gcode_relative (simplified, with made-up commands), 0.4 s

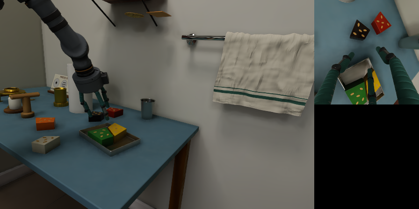R 633 27 72, 44 7 -89, 88 18 45, 82. Camera 113 -524 324, 85 46 -26, 49 -87 8

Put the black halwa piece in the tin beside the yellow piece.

G91 G1 X40.1 Y60.8 Z-3.8 A0.1 B1.5 C12.1 S81.8
